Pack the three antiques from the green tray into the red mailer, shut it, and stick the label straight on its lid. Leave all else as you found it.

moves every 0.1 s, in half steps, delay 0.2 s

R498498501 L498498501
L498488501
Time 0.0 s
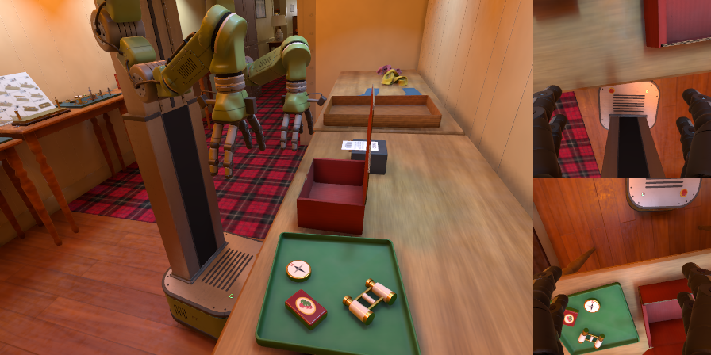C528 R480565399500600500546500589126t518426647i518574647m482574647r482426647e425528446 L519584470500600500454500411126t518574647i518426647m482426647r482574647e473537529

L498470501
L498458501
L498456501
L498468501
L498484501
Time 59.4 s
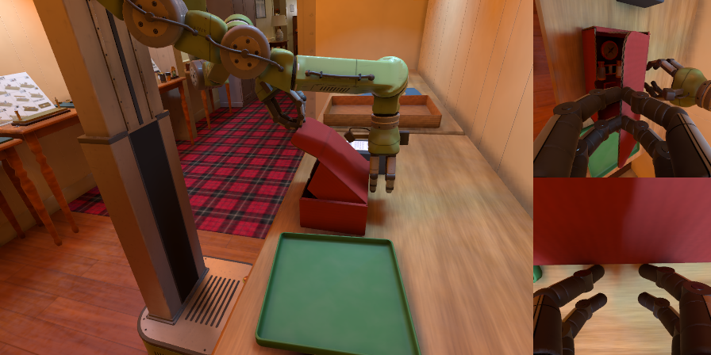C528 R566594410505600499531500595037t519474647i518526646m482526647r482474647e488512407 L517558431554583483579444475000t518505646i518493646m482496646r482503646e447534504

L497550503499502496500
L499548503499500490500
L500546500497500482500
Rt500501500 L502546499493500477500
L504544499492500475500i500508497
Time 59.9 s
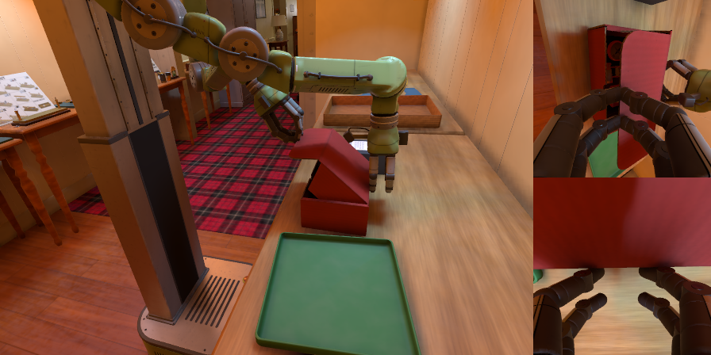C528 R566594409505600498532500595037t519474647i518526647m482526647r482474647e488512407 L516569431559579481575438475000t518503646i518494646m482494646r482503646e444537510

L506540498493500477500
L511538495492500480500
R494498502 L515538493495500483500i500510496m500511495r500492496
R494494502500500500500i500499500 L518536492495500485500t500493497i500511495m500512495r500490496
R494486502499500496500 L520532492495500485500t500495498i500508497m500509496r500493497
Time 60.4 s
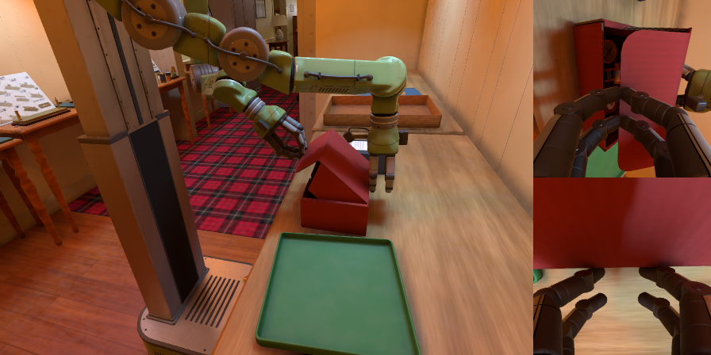C528 R566594410505600498532500595036t518474647i518526647m482526647r482474647e487513407 L519579430572565476562424480000t518504646i518493647m482493647r482504646e443539516

R490478501498500494500t500500499 L521528493496500487500t500491496i500514494m500514493r500487494
R482474503498500492500 L517524495496500489500t500490495i500515493m500516492r500486493
R473470508 L513516494497500490500t500489495i500516492m500517492r500485492
R466472511 L509508495498500492500t500489494i500517491m500518491r500483491
R462470512t500500501 L506504498t500488494i500519491m500519491r500482491
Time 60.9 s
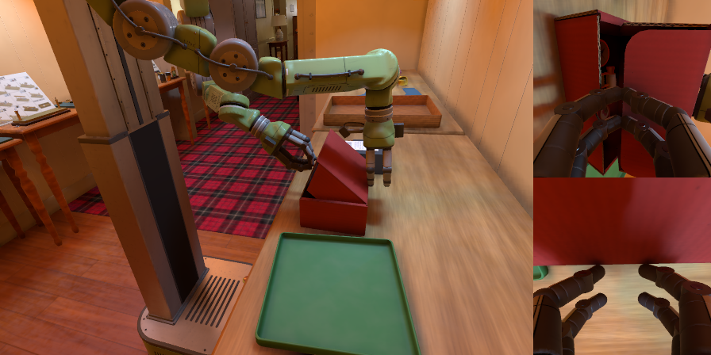C528 R563589410510599497532500595036t518474646i518526647m482526647r482474647e479519408 L524586429579555474552417483000t518504646i518493647m482494646r482505646e443541515

R458470513 L506502498499500496500i500520490m500520490r500481490
R456472514i500501500 Lt500487493i500521489m500521489r500480489
R458480513 L500502500t500486492i500522488m500522487r500479488
R468492510 L496502501499500498500t500485492i500523487m500523487r500478487
R477504507 L496504499499500496500i500525486m500524486r500477487
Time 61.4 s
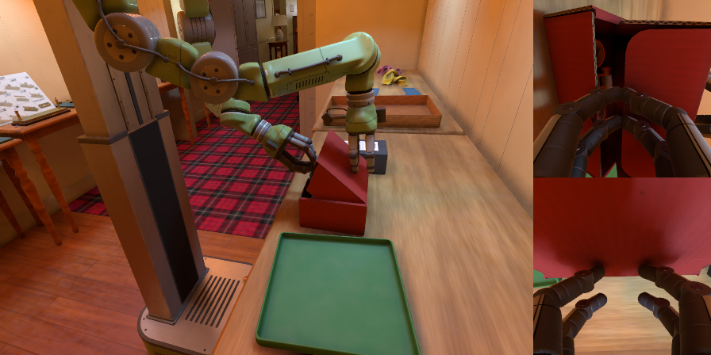C528 R553581414511599497532500595035t518474647i518525646m482526647r482474647e469523409 L525587428581553474550415484000t518503646i518493647m482494647r482504646e443542514

R485510505 L496504499499500496500t500484491i500526485m500526485r500476486
R489514504 L496504499499500496500t500483490i500527484m500527484r500475485
R489516504i500502501 L494502500t500482490i500528483m500528483r500474484
R488518502t501500499 L492502502t500481489i500529482m500529482r500473483
R490518501 L494500502i500530481m500530481r500472482
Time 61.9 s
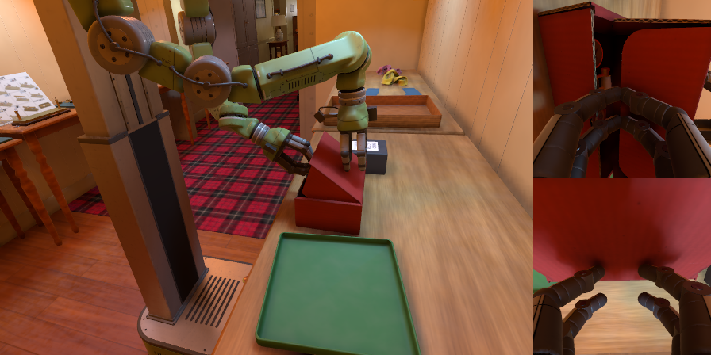C528 R550581415510599497532500595035t518474647i518525646m482526647r482474647e467525409 L524588429582550473548413484000t518503646i518493646m482494646r482504646e444542515

R490516503 L494498502t500480488i500531480m500531480r500471481
R490516503 L489494504
R492516500 L483490505
R492514500t500500501i500503502 L475484506
R492514500 L471480507
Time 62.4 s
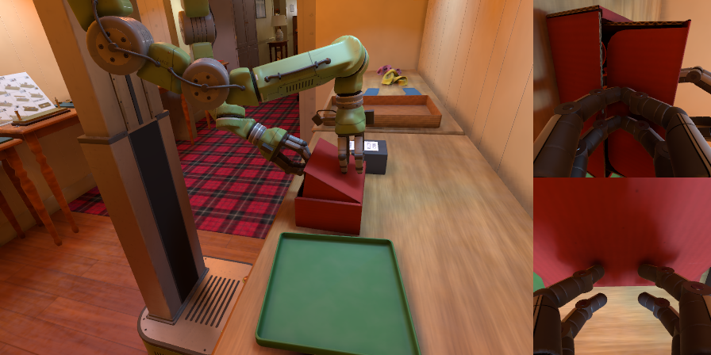C528 R549583415510599497532500595035t519474646i518525646m482526647r482474647e466526409 L522588430582550473548413484000t518503646i518493646m482494646r482504646e443541517

L479486507
hold
Ri500504501
hold
Rt499499500
hold
Lt500486492i500523487m500523487r500479488
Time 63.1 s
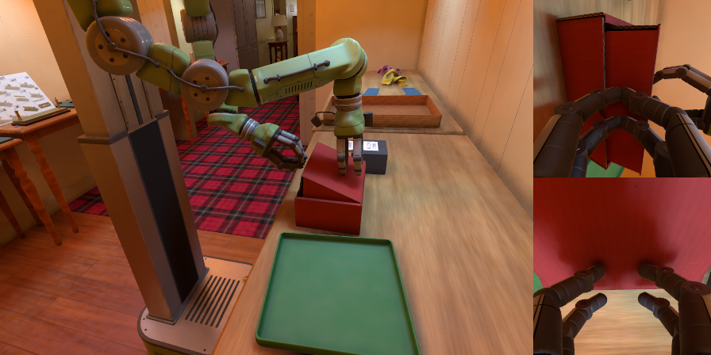C528 R548584415510599497532499595036t518473647i518525646m482526647r482474647e466526409 L518585431582550473548413484000t518504646i518493646m482494646r482504646e444540520

Ri500504501 L497500499t500493496i500513494m500513493r500488494
Rt500501500 Lt500500499i500503498m500503498r500498499
Lt500500499m500503498r500498499
Ri500505502 Lm500503498
Li500503499r500498498
R494508502 L499498509t500500499i500501499m500502498r500499498
R492512502 L500496525t500506500i500495500m500495500r500506500
R490518503498502501500 L502496547t500513501i500488501m500488501r500513501
R490520503i500505501 L506498567499500498500t500514501i500487501m500487501r500514501
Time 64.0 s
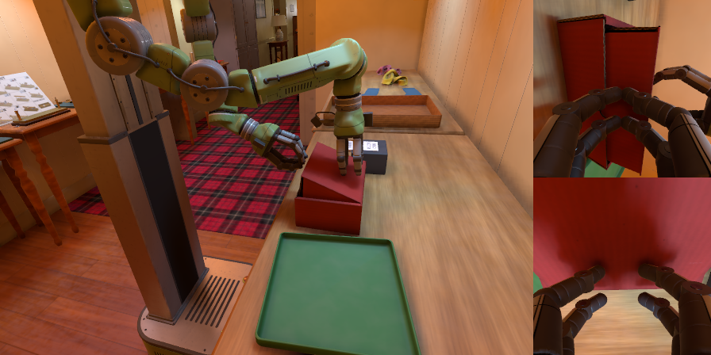C528 R548585415510599497532499595035t518474647i518525647m482526647r482474647e465526409 L518585433582550473548414484000t518507645i518492646m482492646r482507645e443540522

R490520503 L510502579498496492500t500509501i500491501r500510501
R490520503 L513506582495492485500t500503500m500496500
R492522500 L516508579496490480500i500499500m500499500r500501500
R494520500i500505501 L518510576495488478500
R496516499i500505501 L521514575495486476500t500499500i500501500m500501500
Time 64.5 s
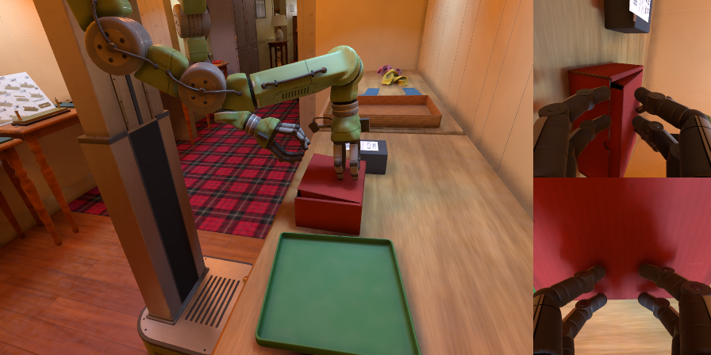C528 R547589416510599497533500595036t518474647i518526647m482526647r482474647e464528409 L521586453587542476541409488025t518520647i518480647m482480647r482520647e432535533

R496512499 L525516574495486476500
R496510499 L533514565495488478500t500499500r500499500
Ri500504501 L540514553497492482500m500501500
R497500499t501500500 L548516539498492486500
R497490499 L554516531499494490500
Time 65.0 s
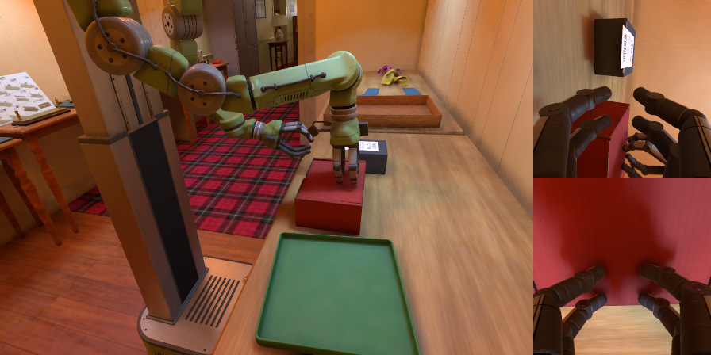C528 R546590416510599497533500595037t518474647i518527646m482526647r482474647e464528409 L530589472596524484523403496023t518519646i518481647m482481647r482519646e419536525

R499472498 L558516526498494492500
R502452499i500498500 L558516524498494492500
R510436497501500502500i500496499 L550512520498496492500
R521424493501500504500 L537508518498496494500
R528426489501500504500 L523506512499498496500
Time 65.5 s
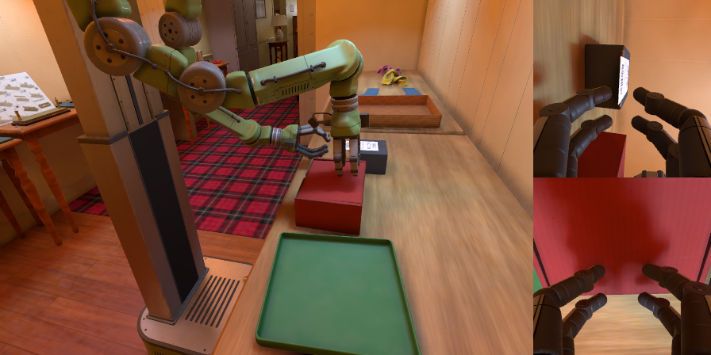C528 R547581416509600497533500595038t519474647i518528647m482526647r482474647e465526409 L545594479598515488515401499023t518519646i518481647m482481647r482519646e423542509

R524442490501500504500
R515464493501500504500
R506482498
hold
hold
